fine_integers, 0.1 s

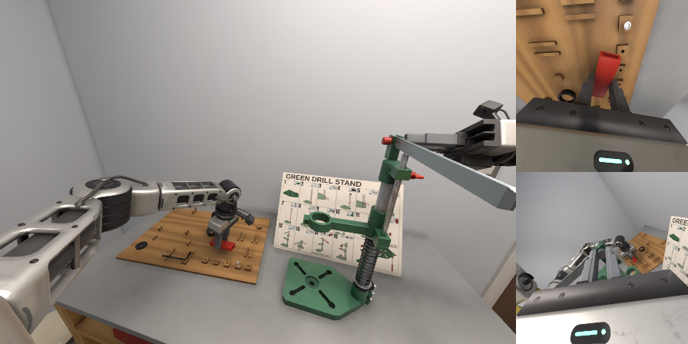R 565 -115 450, -6 100 0, 87 5 -49, 15. L 528 342 68, -3 20 -98, -100 8 4, 27. Base. Head 22 20. Camera 126 35 512, 87 36 -34, 38 -92 0
56519,-11462,45040,-13794,-8542,-7781,1462,52787,34198,6809,-20397,22266,2482,2729,0,0,0,3913,3513

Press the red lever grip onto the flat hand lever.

56553,-11476,45015,-13799,-8533,-7787,509,51082,31120,9222,-22288,22498,1985,0,-1,1,4,3909,3513
